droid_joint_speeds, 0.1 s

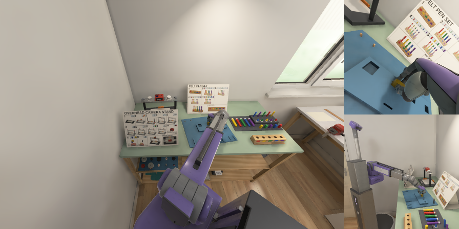R joints 82 80 148 30 -55 -56, 235 -670 871, 0 0 -100, 78 -62 0, 7, tips 15 37 121, 23 59 122, 5 59 123, -8 29 68, -17 30 59. Torso joints 683. Base. Head -49 44. Camera 9 107 1668, 48 -54 -69, -75 -66 0

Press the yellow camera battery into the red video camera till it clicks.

[-0.01, 0.18, -0.020, -0.07, -0.15, 0.12, 1.00, 0.000, 0.000, 0.000, 0.000, 0.000, 0.000, 0.000, 0.000, 0.000, 0.000, 0.000, 0.000, 0.000, 0.000, 0.000, 0.000, 0.000, 0.000, 0.00, 0.00, 0.00]
